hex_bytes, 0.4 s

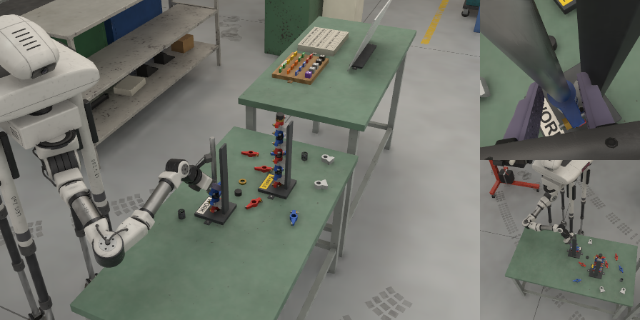R -117 1221 1562, 52 70 48, 68 0 -73, 37. Base. Camera 1354, -1 58 82, 100 2 0

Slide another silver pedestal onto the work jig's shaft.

71B7FE61C800800800AB0800800800
